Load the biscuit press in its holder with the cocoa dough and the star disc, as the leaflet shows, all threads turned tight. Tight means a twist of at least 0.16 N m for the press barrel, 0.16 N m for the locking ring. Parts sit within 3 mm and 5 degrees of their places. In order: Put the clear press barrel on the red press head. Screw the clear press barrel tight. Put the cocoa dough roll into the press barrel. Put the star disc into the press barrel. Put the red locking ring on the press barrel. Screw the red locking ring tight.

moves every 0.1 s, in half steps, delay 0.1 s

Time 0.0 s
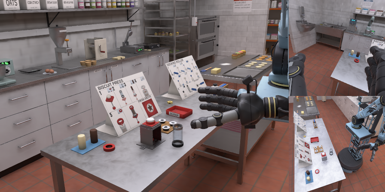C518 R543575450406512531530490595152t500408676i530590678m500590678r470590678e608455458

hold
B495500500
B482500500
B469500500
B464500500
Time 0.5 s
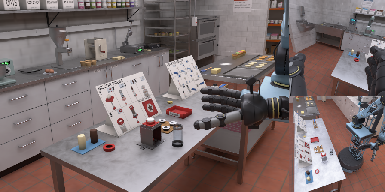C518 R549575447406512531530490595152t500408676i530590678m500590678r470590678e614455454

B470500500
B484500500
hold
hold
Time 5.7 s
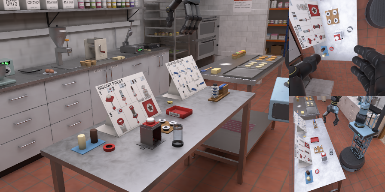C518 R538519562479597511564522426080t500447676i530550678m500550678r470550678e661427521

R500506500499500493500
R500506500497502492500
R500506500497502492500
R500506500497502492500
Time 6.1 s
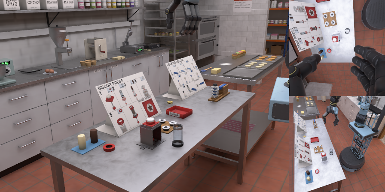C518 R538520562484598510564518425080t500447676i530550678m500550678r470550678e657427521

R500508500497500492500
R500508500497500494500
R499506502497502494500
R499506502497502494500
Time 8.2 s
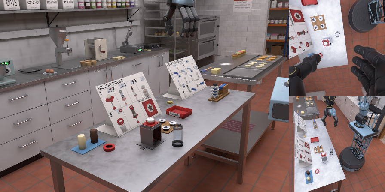C518 R539525563500600500564501423080t500447676i530550678m500550678r470550678e645428524

R500514500e500518504
R500520500e499524502
R500526500e498528499
R500534500e497534501
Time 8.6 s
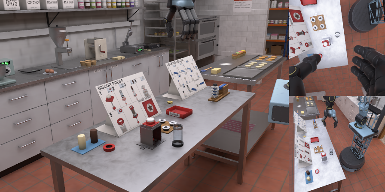C518 R539530563500600500564500423080t500447676i530550678m500550678r470550678e645433525

R500540500e497540501
R500544500e497542501
R501550498e497542501
R502550501e496542503
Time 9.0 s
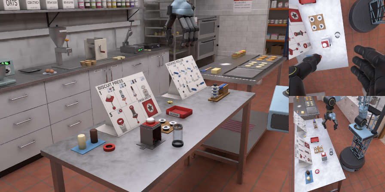C518 R538538562500600500564500423080t500447676i530550678m500550678r470550678e645442525

R502542501e499542502
R502540501e499542502
R500540500e498542499
R500542500e497542501
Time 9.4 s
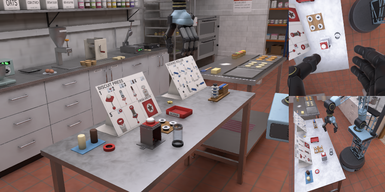C518 R539548563500600500564500423080t500447676i530550678m500550678r470550678e645451525

R500542500e497542501
R502540501e498542499
R501540498e498542499
R500538500e499542502
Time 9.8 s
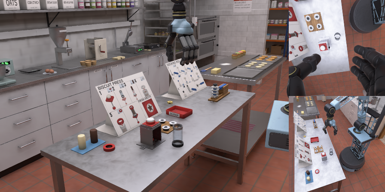C518 R539558563500600500564500424080t500447676i530550678m500550678r470550678e645460525

R500542500e499542502
R500542500e497542501
R500542500e497542501
R500540500e497542501
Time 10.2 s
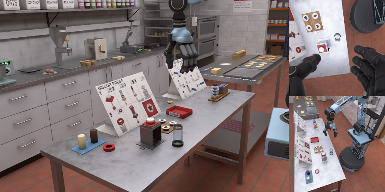C518 R539567563500600500564500423080t500447676i530550678m500550678r470550678e645469525

R502540501e498542499
R500540500e500542500
R500542500e497542501
R502542501e497542501
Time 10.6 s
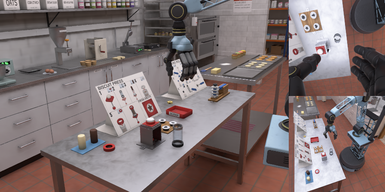C518 R539576563500600500564500423080t500447676i530550678m500550678r470550678e645478525

R500540500e499542502
R500538500e499542502
R500542500e497542501
R500542500e498542499
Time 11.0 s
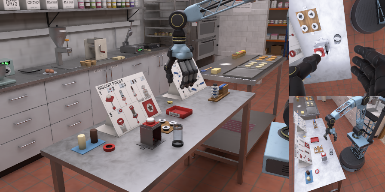C518 R539584563500600500564500423080t500447676i530550678m500550678r470550678e645487525

R500540500e498542499
R500540500e500542500
R500544500e499542502
R502540501e499542502
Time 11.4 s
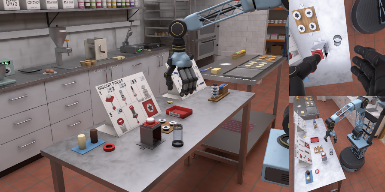C518 R539593563500600500564500423080t500447676i530550678m500550678r470550678e645496525

R502540501e498542499
R500540500e498542499
R499544497e497542501
R500542500e499542502
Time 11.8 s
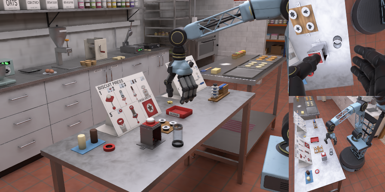C518 R538602563500600500564500423080t500447676i530550678m500550678r470550678e645505525

R502540501e499542502
R502540501e498542499
R500542500e498542499
R500540500e497542501
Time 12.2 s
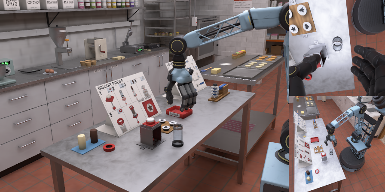C518 R539611563500600500564500423080t500447676i530550678m500550678r470550678e645514525

R500540500e499542502
R500540500e499542502
R500536500e500542500
R500530500e501542498
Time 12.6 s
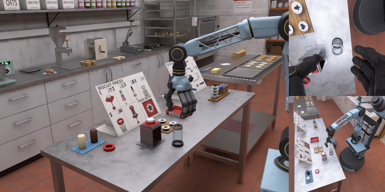C518 R539621563500600500564500423080t500447676i530550678m500550678r470550678e645523525

R500524500e501534498
R500518500e498522499
R500512500e497510501
hold
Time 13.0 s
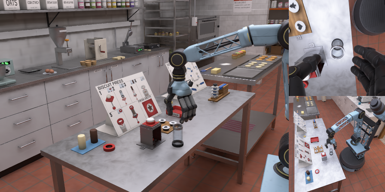C518 R539625563500600500564500423080t500447676i530550678m500550678r470550678e645528524

hold
hold
R500516500t500502500i500498500m500498500r500498500
R498530499498500499500t500505500i500495500m500495500r500495500
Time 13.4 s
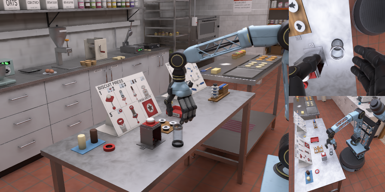C518 R539627563500600500564500423079t500448676i530550678m500550678r470549678e645528525

R499538497
R499538497t500505500i500495500m500495500r500495500
R500538500t500505500i500495500m500495500r500495500
R500538500t500505500
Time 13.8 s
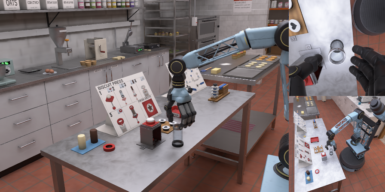C518 R538635562500600499564499423067t500453676i530544678m500544678r470543678e642529526

R500536500i500498500m500498500r500498500
R500528500t500510498i500495499m500495499r500495499
R502516501t500501500i500499500m500499500r500499500
hold
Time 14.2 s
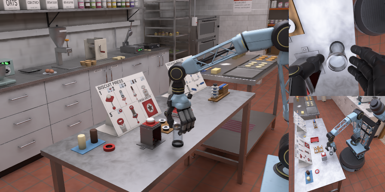C518 R538640562500600499564499423058t500459675i530540678m500540678r470540678e640529527

R500500500
hold
Rt500502500i500498500m500498500r500498500
Rt500506500i500495500m500495500r500495500
Rt500509500i500491500m500491500r500491500
Rt500507500i500494500m500494500r500495500
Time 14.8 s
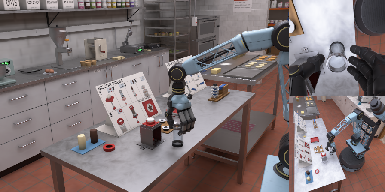C518 R538640562500600500564500423053t500460676i530537678m500537678r470537678e640529527

Rt500504499i500498500m500498500r500498500
Rt500506498i500498499m500497499r500497499
Rt500507498i500497499m500496499
Rr500497499
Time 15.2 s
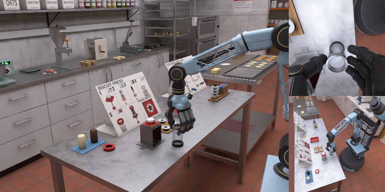C518 R538640562500600500564500423046t500465675i530534678m500534678r470533678e640529527

Rt500506499i500497500m500495499r500497500
Rm500494499
Ri500498500r500498500
R500496500t500505499i500498500m500493499r500498500
R500478500
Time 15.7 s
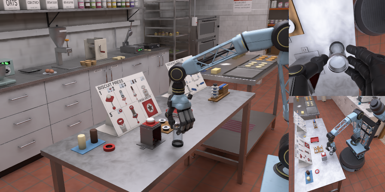C518 R538640562500600499564500423044t500467675i530530677m500535678r470530677e640529527

R500452500t500505499m500492499
R500426500500496500500i500499500r500499500
R497406501500490500500
R487396502500484500500
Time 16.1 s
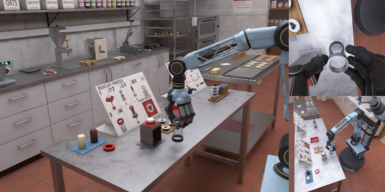C518 R538625562500600500567500426044t500467675i530528677m500535678r470528677e644528525

R477396506501482498500
R457406509501480498500
R436418514500480500500
R416446519500480500500
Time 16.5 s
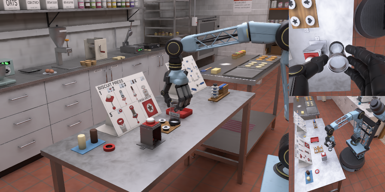C518 R531606564500600500576500435044t500467675i530528677m500535678r470528677e639529527

R402472523500480500500
R399492524500484500500
R410504521500488500500
R441516514500492500500
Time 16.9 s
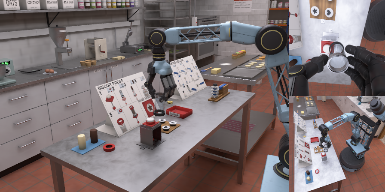C518 R511600569500600500584500445044t500467675i530528677m500535678r470528677e620535536

R470522505
R490516502
R496508500
hold
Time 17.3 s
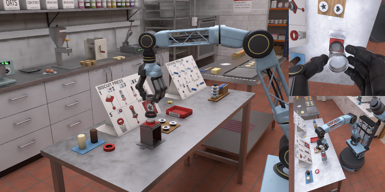C518 R505604570501600500585500447044t500467675i530528677m500535678r470528677e616537538

hold
R500500500
R499504502
R498508504
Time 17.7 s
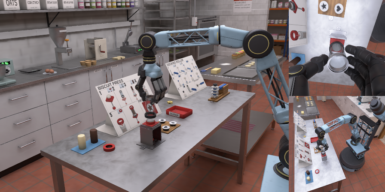C518 R505604570500600500585500447044t500467675i530528677m500535678r470528677e616537538

R498510504498500499500
R499510502
R497510501498500499500
R500510500498500499500
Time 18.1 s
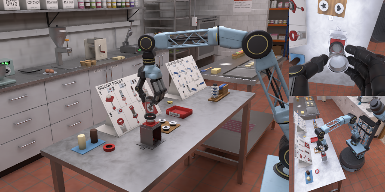C518 R505607571501600499585499447044t500467675i530528677m500535678r470528677e615538538

R499510502498500499500
R500510500498500499500
R500510500498500499500
R500510500
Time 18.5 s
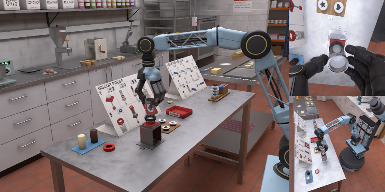C518 R505609571502600498585497447044t500467675i530528677m500535678r470528677e614538539

R500506500
R500504500
R502504501m500491498
R502504501
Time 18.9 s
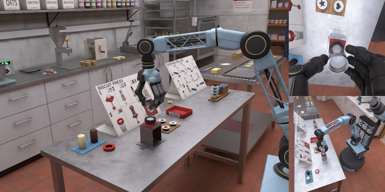C518 R504611571502600497585497447044t500467675i530528677m500535678r470528677e614538539

R500504500
R500504500
R500498500
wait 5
R502500501500512500500
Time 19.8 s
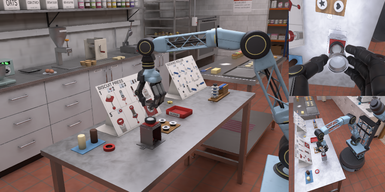C518 R504611571502600497584497447044t500467675i530528677m500534678r470528677e614538539

R502502501500526500500
R502502501498546499500
R502502501498566499500
R502502501500578500500
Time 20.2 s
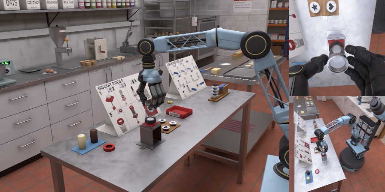C518 R505611571501600496557496418044t500467675i530528677m500534678r470528677e614538538

R502502501500582500500
R500502500500584500500
R500500500500584500500
R500502500500584500500
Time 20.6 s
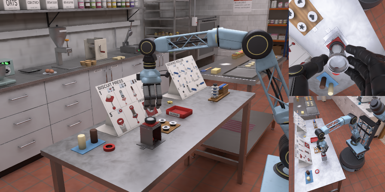C518 R505611571499600497505497400044t500467675i530528677m500535678r470528677e615537535

R500502500500586500500
R501502498498586499500
R501502498498584499500
R500502500500582500500
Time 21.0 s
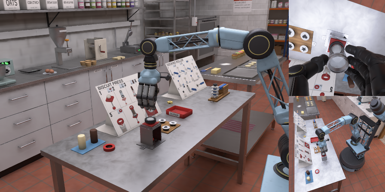C518 R505611570498600498438497422044t500468675i530528677m500535678r470528677e616536533

R500502500500580500500
R500502500500580500500
R500502500500582500500
R498502499500582500500
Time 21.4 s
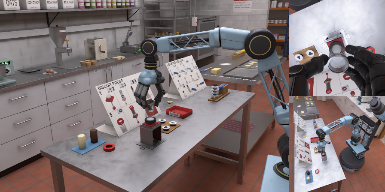C518 R505611570497600500406497465044t500468675i530528677m500535678r470528677e616536530

R497502501500582500500
R498502499500580500500e491502482
R500502500500580500500
R497502501500582500500
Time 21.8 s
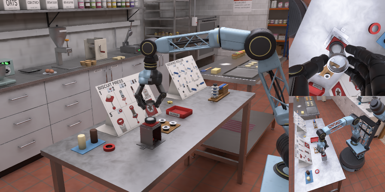C518 R505611570498600502403497525044t500468675i530528677m500535678r470528677e615536527

R497502501498582499500
R497502501498582499500
R499502502500584500500
R499502502502584501500
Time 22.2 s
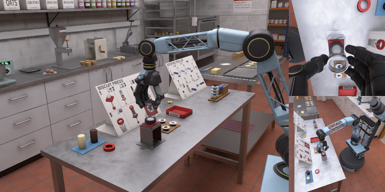C518 R505611570499600502437498577044t500467675i530528677m500534678r470528677e613537525

R497502501500584500500
R498502504500584500500
R498502504500580500500e491502500
R499502502500574500500
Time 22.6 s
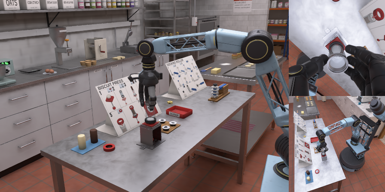C518 R504611570501600502501498600044t500467675i530528677m500534678r470528677e610538523

R499502502500572500500
R499502502500572500500e494504503
R501502503500572500500
R501502503500574500500
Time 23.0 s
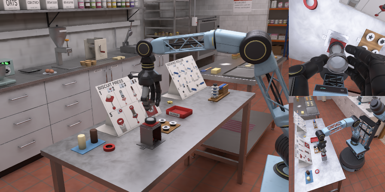C518 R504611570502600501553498585044t500467675i530528677m500534678r470528677e609538523

R499502502501574498500
R501502503501572498500e494502503
R501502503500574500500e501500512
R503502504500582500500
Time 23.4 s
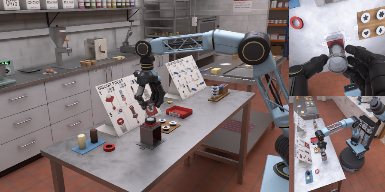C518 R504611571503600500590497543044t500467675i530528677m500534678r470528677e608539524

R502502501498586499500
R500502500498582499500e496500498
R501502503500576500500
R502502501500566500500e503500504
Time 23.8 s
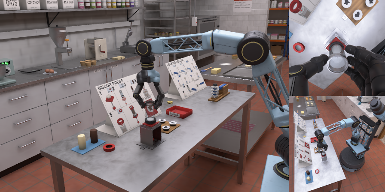C518 R504612571503600498599497490044t500467675i530528677m500534678r470528677e607539523

R500502500500538500500
R501500503500512500500
hold
R500502500
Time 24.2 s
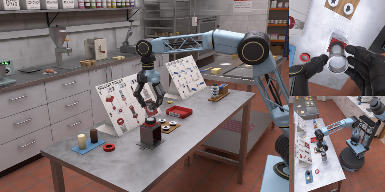C518 R504612571502600498596497473044t500467675i530528677m500534678r470528677e608539523

Rt500504500m500494499
R500502500503496504500t500501500m500498500
R500502500504490505500t500499500m500501500
R500500500503482504500i500501500r500501500
R500502500502472501500t500499500i500502500m500501500r500502500
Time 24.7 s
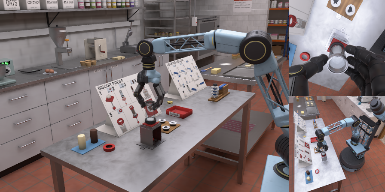C518 R504612571500600500599500483047t500466675i530529677m500536678r470528677e610538523

R503500499500456500500t500499500m500501500
R503500499500440500500t500496500i500504500m500503500r500504500
R502500501500428500500t500495500i500504500r500504500
R501500498500420500500t500495500m500502500
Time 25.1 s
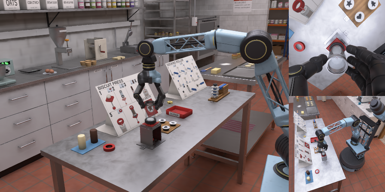C518 R505612571500600500597500523052t500463675i530532677m500538678r470532677e611538525

R501500498500416500500i500502500r500502500
R500500500500416500500t500499500i500504500r500504500
R502500501500418500500
R501500498500418500500i500503501r500504501
